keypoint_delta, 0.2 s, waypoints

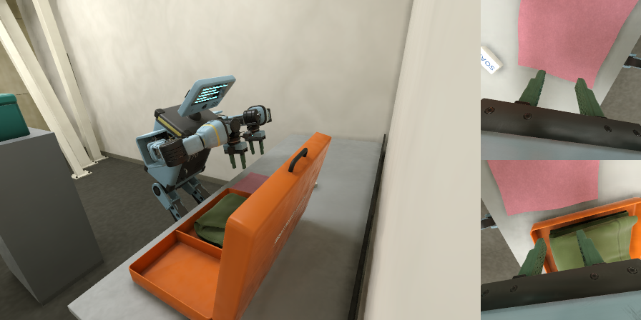R -40 481 1070, 12 99 -7, 85 -14 -51, 49. L 65 481 1248, 12 99 -7, -84 14 53, 49. Base. Camera 678, -3 39 92, 100 7 0

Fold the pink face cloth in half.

R500500500 L500500500 B500523500
